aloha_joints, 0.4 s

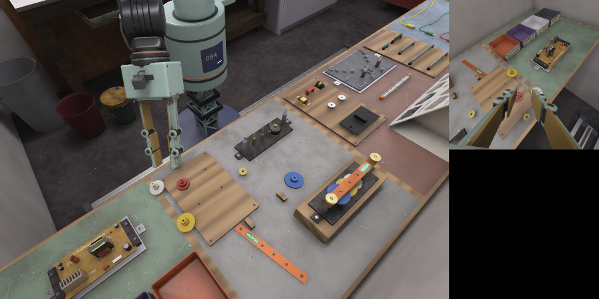R joints 44 35 132 -11 -21 23, 583 -494 109, 45 -33 -83, -78 -60 -18, 43. Torso joints 167. Camera 1000 -601 648, -49 36 -79, 63 77 -4
[0.761, 0.613, 2.312, -0.198, -0.371, 0.408, 0.24, 0.167]

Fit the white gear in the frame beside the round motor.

[0.858, 0.701, 2.307, -0.265, -0.576, 0.280, 0.24, 0.167]
